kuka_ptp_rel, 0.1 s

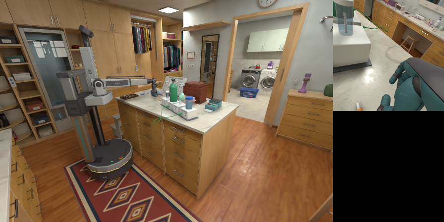R joints -23 86 202 -34 -100 140, 707 145 950, 30 -6 -95, -39 -92 -7, 10, tips 17 27 104, 17 69 105, 6 36 86, -8 31 78, -18 32 71. Torso joints 688. Base. Camera 686 -1610 1475, 7 92 -39, 100 -9 -3

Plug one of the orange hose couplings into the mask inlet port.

PTP_REL {A1 -1.22, A2 -0.15, A3 16.1, A4 -0.39, A5 -2.21, A6 1.69}
GRIP(10.7)
